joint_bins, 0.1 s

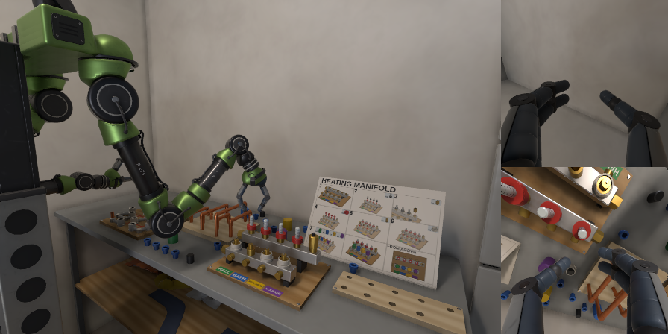R joints 23 13 123 -20 -103 -157, 468 -419 172, -4 5 -100, -56 83 6, 39, tips 0 -29 146, 12 28 146, -12 27 146. L joints 0 -50 142 1 -15 -1, 394 221 285, 88 0 47, 47 0 -88, 44, tips 0 31 145, 12 -30 147, -12 -30 147. Torso joints 645. Base. Camera -307 -941 481, 81 56 -17, 57 -82 0

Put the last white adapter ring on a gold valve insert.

124 132 113 129 138 134 80 128 128 128 128 128 128 128 128 128 128 128 128 128 128 128 90 128 128 128 128 128 128 128 128 128 128 128 128 128
